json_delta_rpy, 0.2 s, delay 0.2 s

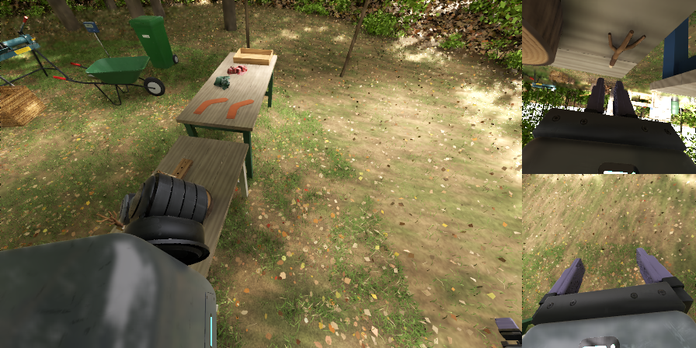R 732 -101 1169, 75 16 -64, 10 -99 -13, 94. L -499 261 817, -73 28 -63, -36 -93 0, 20. Base. Head 80 52. Camera 173 74 1705, 11 61 -79, 98 -18 0

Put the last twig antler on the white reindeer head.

{"left": {"position": {"x": -0.3, "y": -0.1, "z": -0.9}, "rotation": {"roll": 0.0, "pitch": 0.0, "yaw": -0.5}}}
